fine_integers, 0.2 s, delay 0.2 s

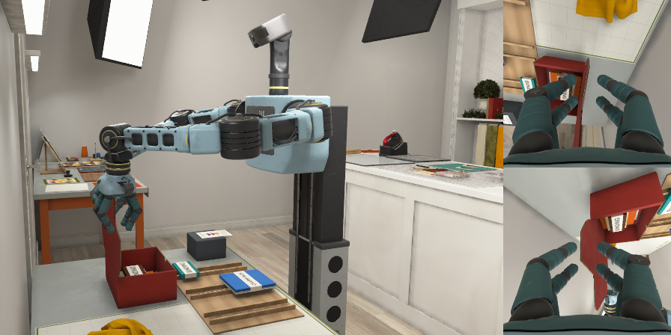R 547 -232 210, 27 70 -67, -93 36 0, 27, tips 19 -22 132, 19 22 131, -19 22 131, -19 -22 131. L 569 119 241, 2 -9 -100, 99 15 0, 27, tips 19 22 131, 19 -22 131, -19 -22 131, -19 22 131. Base. Camera 759 1309 552, -42 -90 -14, -91 42 1
54652,-23234,20969,-13495,19618,6041,2736,1859,-2172,13160,1857,2184,13125,-1857,2177,13123,-1857,-2204,13110,56947,11940,24147,20061,23244,-879,2746,1856,2165,13106,1857,-2201,13131,-1857,-2177,13115,-1857,2212,13114,0,0,0

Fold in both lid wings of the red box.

56050,-19979,17711,-13485,19633,6028,2596,1859,-1933,13163,1857,1929,13128,-1857,1938,13127,-1857,-1948,13112,56761,11674,19347,19938,23382,-884,2641,1856,1925,13108,1857,-1968,13136,-1857,-1947,13120,-1857,1981,13119,-24,-15,0
